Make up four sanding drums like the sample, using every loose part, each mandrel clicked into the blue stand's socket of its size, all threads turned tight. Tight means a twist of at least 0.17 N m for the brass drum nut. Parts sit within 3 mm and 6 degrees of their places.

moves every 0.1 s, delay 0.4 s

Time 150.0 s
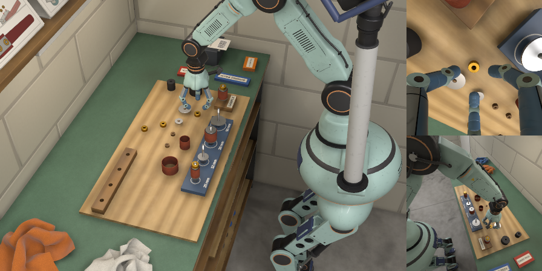C543 R498795609501600500492500400049t500468647i528516647m472516647e553670583

R501517500
R501519500t500505500i495497500m505497500
R500517500t500503499i496498499m504498499
R500513500t500501500i499500500m501500500
R500509500
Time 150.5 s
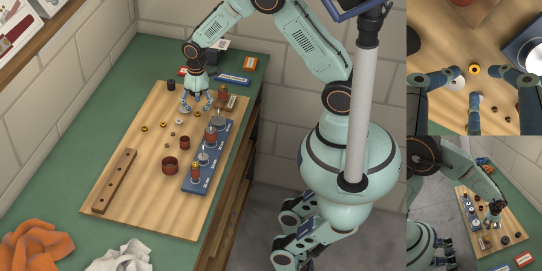C543 R498797609500600500494500400046t500469647i527516647m473516647e552671583

R500504500
hold
R500501500
hold
Rt500505500i496497500m504497500
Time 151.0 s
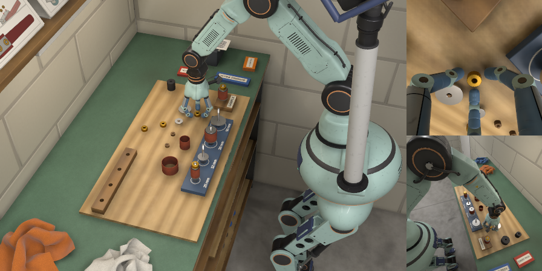C543 R499805609500600500494500400036t500474646i522513647m478513647e548675585

hold
Rt500505500i495497500
Rt500505500i495497500m504498500
Rt500501500i499499500m501500500
Rt500506497i492495496m508495496
Rt500512495i485491492m515491493
Rt500515493i481489489m518489490
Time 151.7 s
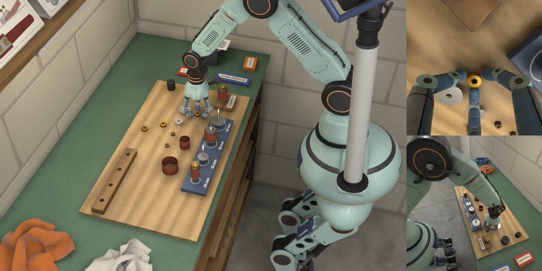C543 R498805609500600500494500400027t500479647i519511647m481511646e548676585

R500498500m517491491
R500489499500496500500
R501478496499491500500
R503467488499483500500
R506462479500476500500
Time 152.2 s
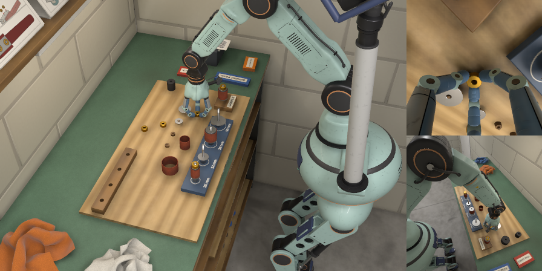C543 R498806609500600500494500400018t500483646i515508646m485508645e548676585

R508465470500470500500
R510470464500466500500i483491491
R510475460499464500500
R511478457499463499500
R512481455499463499500
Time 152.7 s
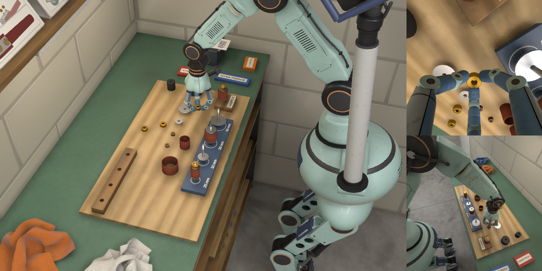C543 R500792604500600500518500402018t500483646i515508645m485508645e555667580

R512483455499465499500
R511486459499471500500
R510489462499476500500
R507495472500484499500t500512494i484491491m516492491
R505500482500491499500
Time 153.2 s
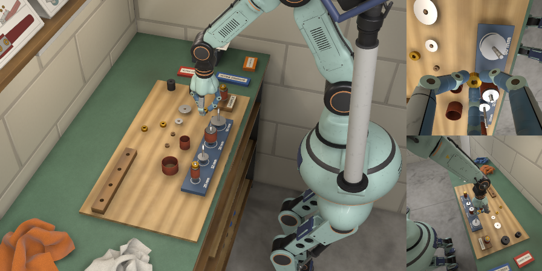C543 R506779582500600500576500435018t500483646i515509646m485509645e568657568

R502501491499496500500
hold
R500500500
hold
R500501501
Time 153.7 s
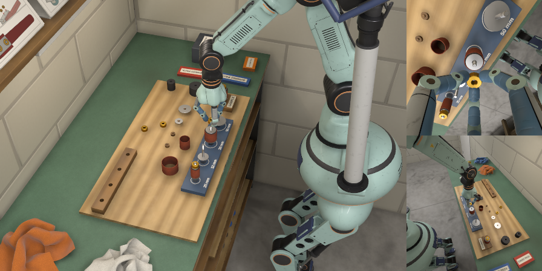C543 R510774564500600501595500469018t500483646i515509646m485509645e574653562

R499505508500499500500
R497509513
R497511511500499500500
R499512505500499500500
R501511501
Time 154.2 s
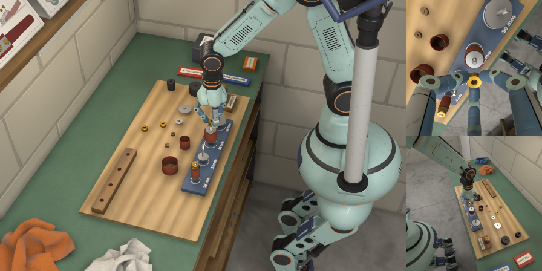C543 R510775564500600500596500470018t500483646i515509646m485509645e574653562

R500509500
R500509500
R500509500
hold
hold
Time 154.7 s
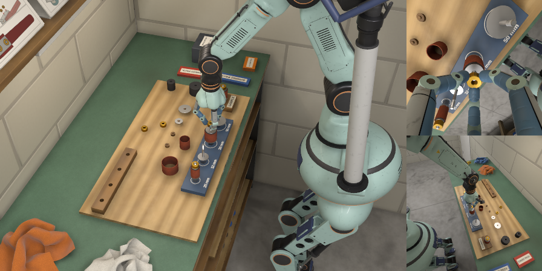C543 R510781568500600500596500472018t500483646i515509646m485509645e570655563

R500500500i483490490m517491490
hold
R500500500500504500500
R500500500500523500500
R500500500500544500500
R500500500500553500500
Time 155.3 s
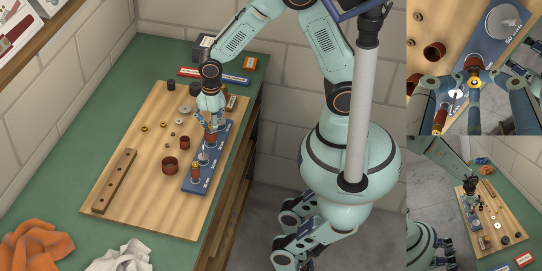C543 R510784567500600500596500472018t500484645i515509646m485509645e567656563

R500500500501554500500
R500500500501555500500
R499500500500555500500
R499500501500555500500
R500500500501555500500
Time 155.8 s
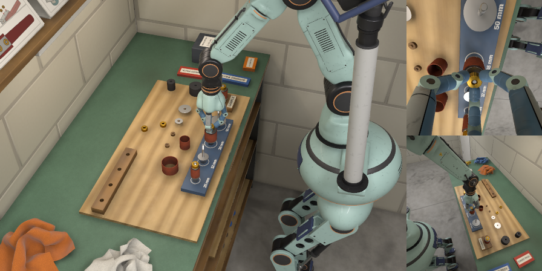C543 R510784567500600500567500426018t500483645i515508646m485509645e568656563

R500500500501554500500
R499500500500554500500
R499500500500555500500
R500500501501556500500
R500500500501555500500t500513494i481491489m516490491
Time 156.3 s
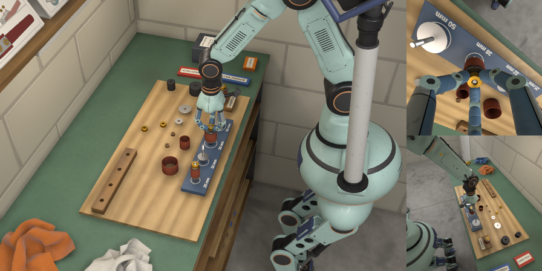C543 R510784567500600500469500405018t500483645i515508646m486509645e567656563

R499500500501555501500
R499500501500556501500
R500500501500554500500
R500500500501554500500
R500500500501554500500i482492490m515491492
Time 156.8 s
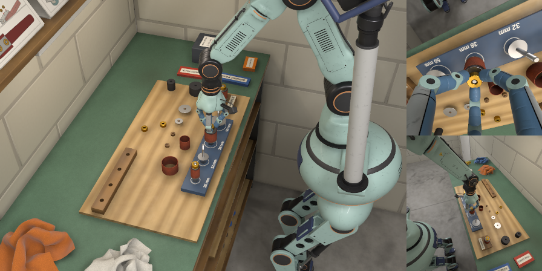C543 R510784567500600500403500477018t500483646i515508646m486509645e567656563

R500500501500555500500
R499500501500556500500
R499500500501555500500
R500500500501555500500t500512494i483493491m514491491
R500500501501555501500
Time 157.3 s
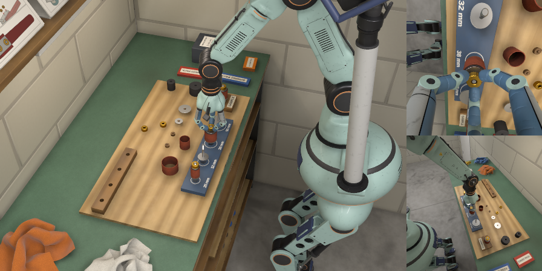C543 R510784567500600500431500572018t500483646i515508646m486509645e567656563

R500500501501555501500i484493492m514491492
R500500500500555500500m515492492
R500500500500555500500i484492491m516492491
R500500500501556500500
R500500500501552500500
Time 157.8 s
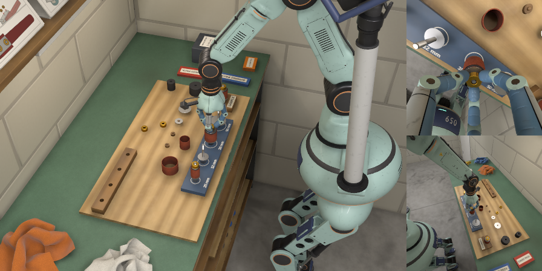C543 R510784567500600500529500596018t500483646i514508646m485508645e567656563

R499500501500533500500
hold
R500500500
Rt500512494i483491490m517490490
Rt500510496i487493493m513492493
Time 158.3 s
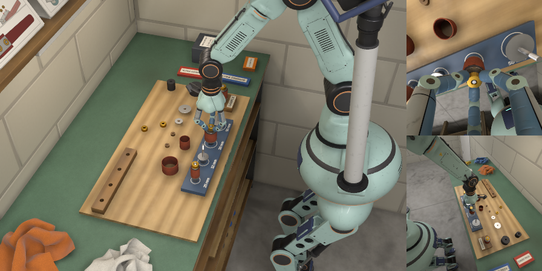C543 R510784567500600500597500525018t500483646i515509646m485509646e567656563

Rt500503499i495498498m505497498
Rt500499500i501501500m499501500
Rt500497500i503502500m497502500
Rt500495500i504502500m496502500
Rt500494500i506503500m495503500
Ri504502500
hold
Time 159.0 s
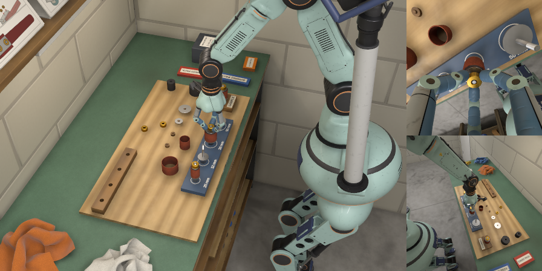C543 R510784567500600500599500516020t500482646i516509646m484509646e567656563

R500500500500497500500t500499501i501501501
R500500500500478500500m500500501
R500500500500456500500
R500500500500447500500
R500500500500445500500
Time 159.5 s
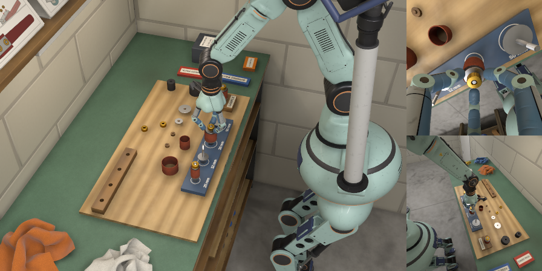C543 R510784567500600500599500516033t500475646i521512646m478513646e567656563

R500500500499446500500
R500500500499445499500
R500500501500445500500
R500500500500445500500
R500500500499446500500
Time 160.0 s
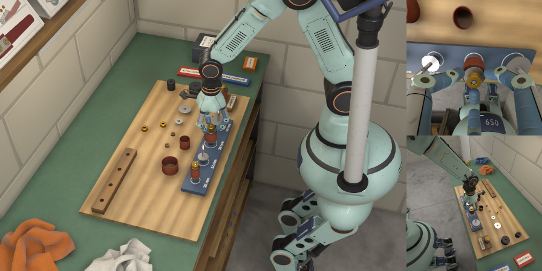C543 R510784567500600500562500579035t500475647i522513647m478513647e567656563

R500500500499445500500
R500500500500446500500
R500500500500446500500
R500500500499445499500
R500500500499445499500
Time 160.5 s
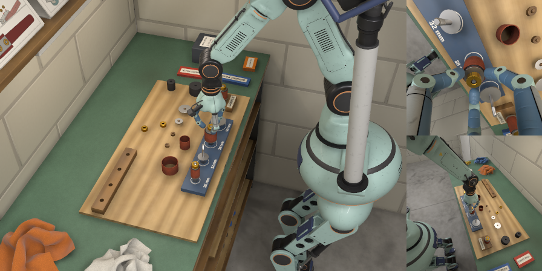C543 R510784567500600500463500593035t500475647i522513647m478513647e567656563

R500500500500446500500
R500500500500445500500
R500500500499444500500
R500500500499445500500
R500500500500445500500
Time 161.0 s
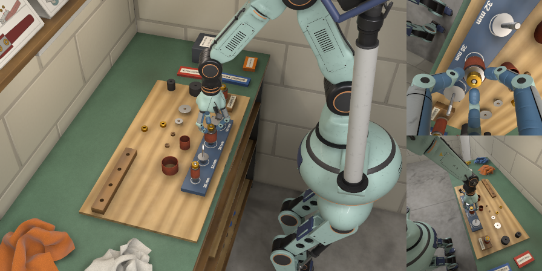C543 R510784567500600500401500516035t500475647i522513647m478513647e567656563

R500500500500445500500
R500500500500445500500
R500500500500446500500
R500500500499446500500
R500500500499445500500
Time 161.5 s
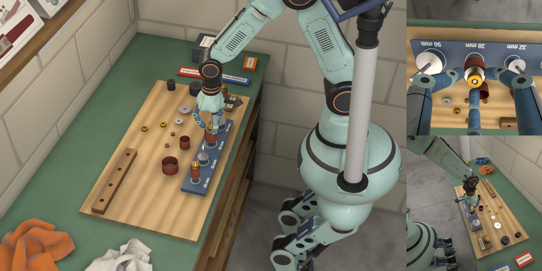C543 R510784568500600500436500423035t500475647i522513647m478513647e567656563

R500500500500446500500
R500500500500450500500
R500500500500468500500
R500500500500488500500
hold
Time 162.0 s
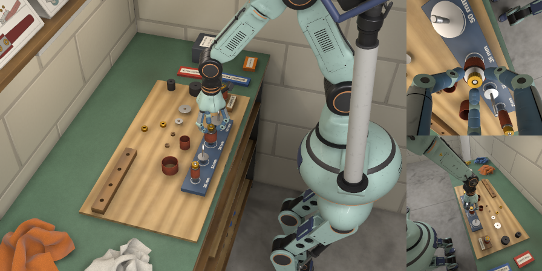C543 R510784568500600500534500406035t500475647i522513647m478513647e567656563

hold
Rt500506500i495497500m505497500
hold
Rt500506500i495497500m505497500
Rt500503499i497498499m503498499
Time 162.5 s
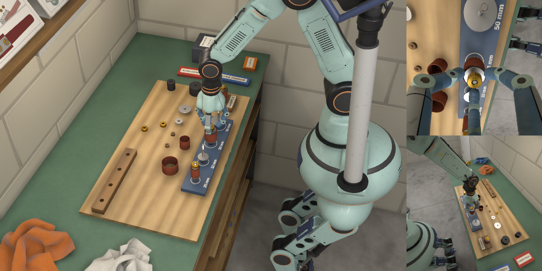C543 R510784567500600500575500433035t500475647i522513647m478513647e567656563

Rt500507497i491494496m509495496
Rt500509496i489493494m511493494
R500500500500504500500t500507498i491495496m509495496
R500499500500523500500t500506498m509495496
R500499500500544500500t500506497
R500500500501553500500m508494496
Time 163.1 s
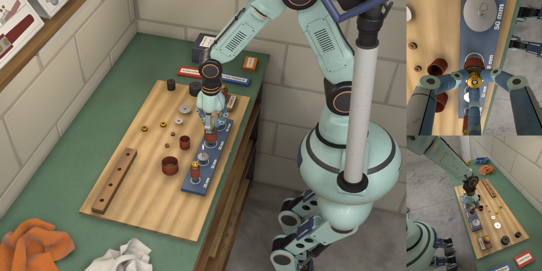C543 R510784567500600500574500433021t500482646i516510646m484509647e567656563

R500500500501555500500
R500500500500555500500i490496495
R500500500500556500500t500507497m509493495
R500499500500555500500t500508497i489495495
R500499500501554500500m510493495
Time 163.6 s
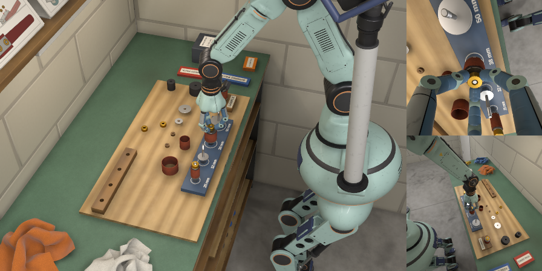C543 R510784567500600500528500404019t500483646i516509646m485510646e567656563

R499500500501555500500
R499500500500556500500m509493495
R500499500500555500500i489496495m508494495
R500500500501554500500t500507497i490497496m507494496
R499500500501555500500i491498496
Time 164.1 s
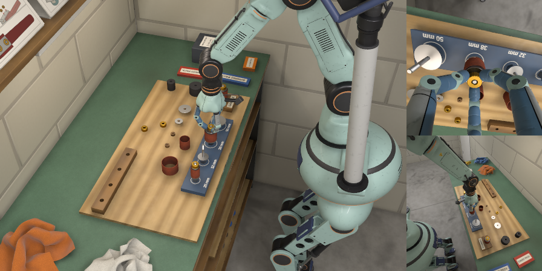C543 R510784567500600500432500426019t500483646i516509646m485509646e567656563

R499499501500555500500t500506497m507495496
R500500501500555501500
R500500500501555501500t500507497
R500499500501555500500t500509496i491497496m508494496
R499500501500554500500i489496495m510493495
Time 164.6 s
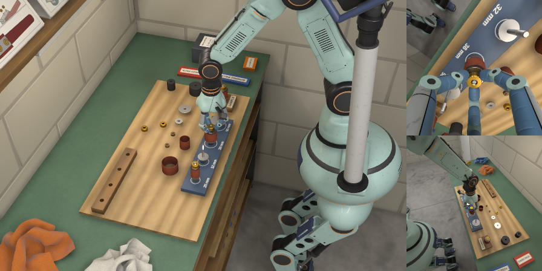C543 R510784567500600500402500522019t500482646i516509646m485508646e567656563

R500500501500555500500t500509496i489495495
R500499501501554500500
R500499500501555500500
R500500500501555500500
R500500501501554500500i491496496m510494495
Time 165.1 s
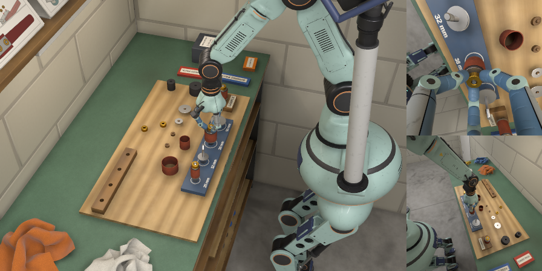C543 R510784567500600500469500595019t500482646i515509646m484508646e567656563

R500499500501555500500
R500500500500555500500
R500500501500551500500
R500499501501533500500t500507497i491496496m509494495
Ri492496496
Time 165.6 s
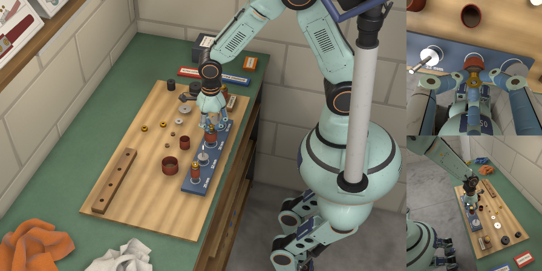C543 R510784567500600500566500575019t500482646i515509646m484508646e567656563

R500500500
hold
Rt500505498i494497498m507495497
Rt500502499i498499499m502498499
Rt500499500i501500500m499501500
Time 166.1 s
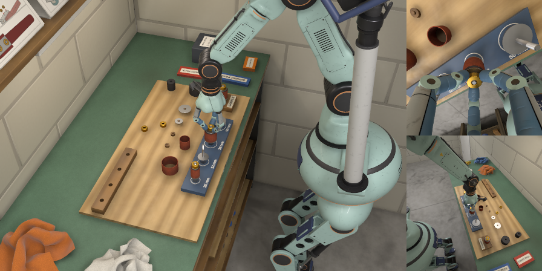C543 R510784567500600500599500515019t500483646i515509646m484509647e567656563

Rt500497500i503502500m497502500
Rt500495500i504502500m496502500
Rt500493500i506503500m495503500
Rt500495500i504502500
Rt500498500
R500500500500497500500m500501500
R500500500499477500500
R500500500499456500500
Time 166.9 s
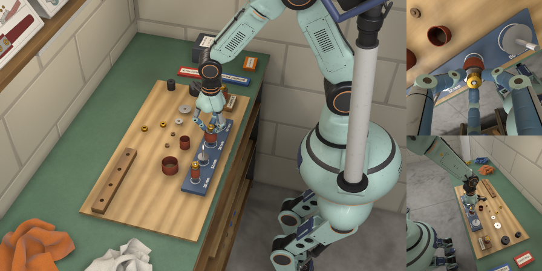C543 R510784568500600500599500515030t500477646i519511647m480511647e567656563

R500500500500447500500
R500500500500446500500
R500500500499445500500
R500500500499444500500
R500500500499444500500
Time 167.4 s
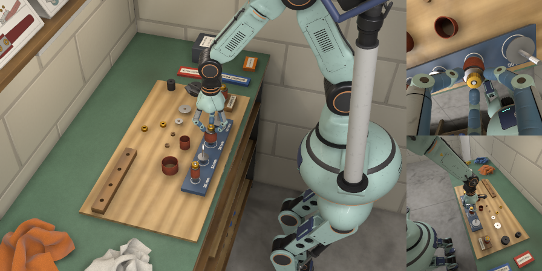C543 R510784568500600500588500548034t500475646i522512647m478513647e567656563

R500500500499445500500
R500500500500444500500
R500500500500444500500
R500500500499444500500
R500500500499446500500
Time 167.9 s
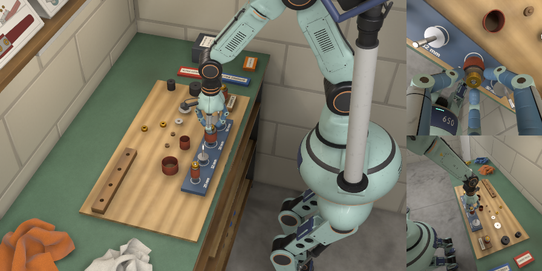C543 R510784567500600500505500600034t500475646i522512647m478513647e567656563

R500500500500446500500
R500500500500445500500
R500500500500446499500
R500500500499444499500
R500500500499446500500
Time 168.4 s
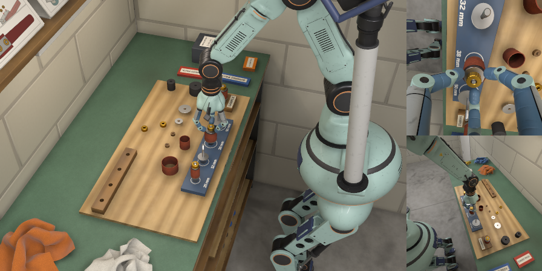C543 R510784567500600500416500554034t500475646i522512647m478513647e567656563

R500500500500445500500
R500500500500445500500
R500500500499444500500
R500500500499445500500
R500500500500445500500
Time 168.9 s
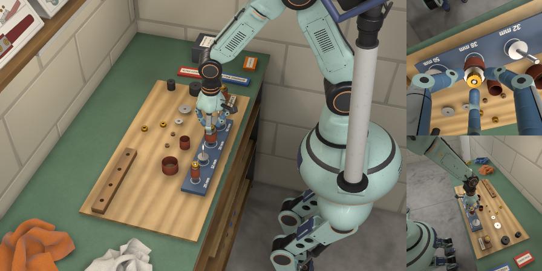C543 R510784567500600500411500455034t500475646i522512647m478513647e567656563

R500500500500446500500
R500500500500444500500
R500500500500445500500
R500500500499450500500
R500500500499468500500
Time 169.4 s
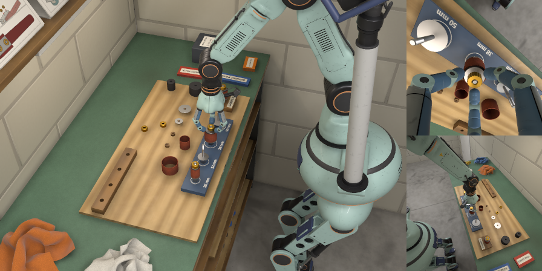C543 R510784567500600500493500400034t500475646i522512647m478513647e567656563

R500500500500488500500
hold
hold
Rt500504500i496498500m505497500
hold
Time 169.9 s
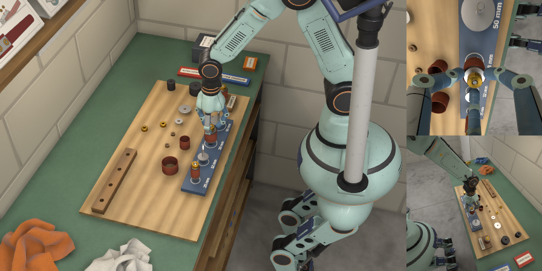C543 R510784567500600500574500432034t500475646i522512647m478513647e567656563

Rt500504500i496498500m505497500
Rt500504500i496497500m504497500
Rt500501500i498499499m503498499
Rt500506498i492495496m508495496
Rt500510495i486492492m515491491
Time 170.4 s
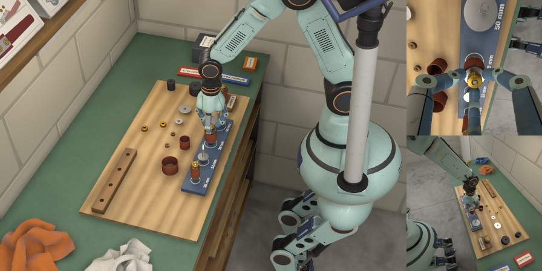C543 R510784567500600500575500434027t500478646i519511647m482511647e567656563

Rt500513493i482490489m519489488
R500499501500512500500t500507496i488493494m513493493
R500499501500534500500t500507497
R500499500501550500500i487494494m513492493
R500499500501555500500t500509496i485493492m515490492
R500499501500556500500t500511495i483492491m516489490
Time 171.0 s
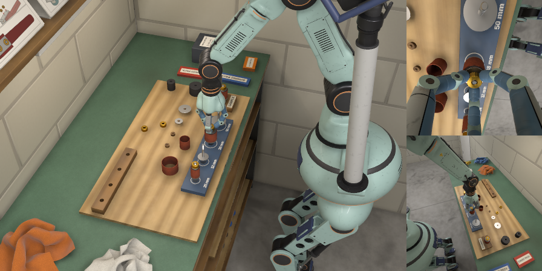C543 R510784567500600500573500432018t500483645i515508645m485509646e567656563

R500499501500555500500i482492490m517489489
R500499500501554500500m517489490
R500499500501555500500
R500499500500555500500
R500499500500555500500
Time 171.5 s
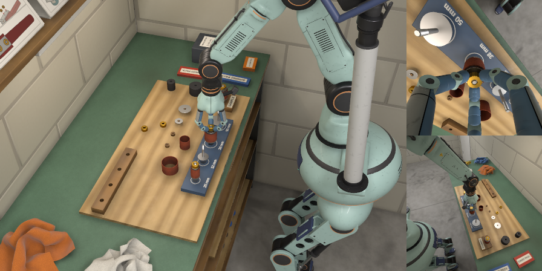C543 R510784567500600500488500401018t500483645i516508646m485509646e567656563

R500499501501555500500
R500499500501556500500
R500499500500555500500
R500499500500555500500
R500499500501554500500
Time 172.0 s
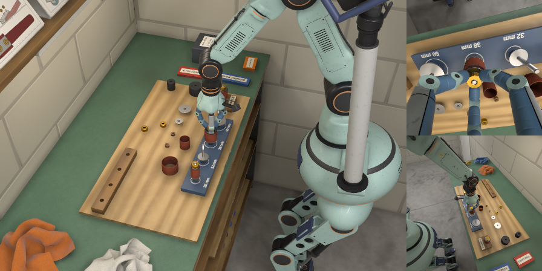C543 R510784567500600500408500460018t500483645i515508645m486508646e567656563

R500499500501556500500
R500499500501555500500
R500499500500554500500
R500499500500555501500
R499499500501554501500
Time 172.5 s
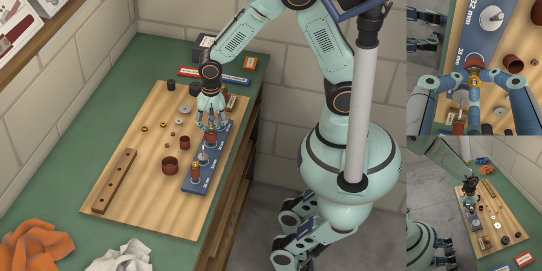C543 R510784567500600500419500559018t500483645i515508645m485508646e567657563

R499499500501554500500
R499499500500555500500
R500500500500555500500
R500499500501554500500t500512494i483493491
R499499500501555500500
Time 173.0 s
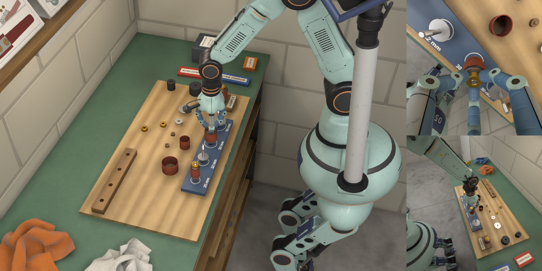C543 R510785567500600500509500600018t500483645i515508645m485508646e567656563

R499500500501555500500
R500499501501542500500
R500499500500521500500
hold
Rt500509496i485494492m515491491
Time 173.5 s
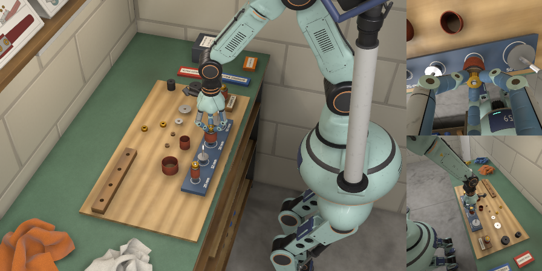C543 R510785567500600500590500544018t500483645i514509645m485508646e567657563

Rt500507497i488495494m513493493
Rt500503499i494498498m507496497
Rt500501500i499500500m501500500
Rt500498500i502501500m498501500
Rt500496499i503502499m497502499
Rt500494500i505503500m494503500
Rm495503500
Rt500497501
